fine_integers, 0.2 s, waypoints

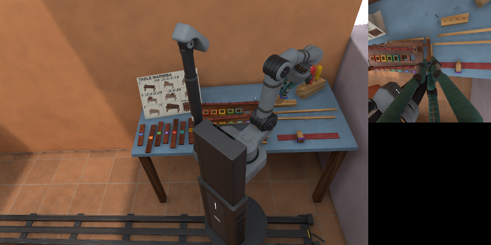R 484 79 303, -2 35 -93, 99 -11 -7, 13. Base. Camera -547 -501 1329, 36 58 -73, 75 -64 -15
48386,7857,30313,-21250,-18787,-3181,1252,0,0,0

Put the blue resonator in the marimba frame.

44496,12849,31813,-22683,-19132,-1738,0,4,-9,0
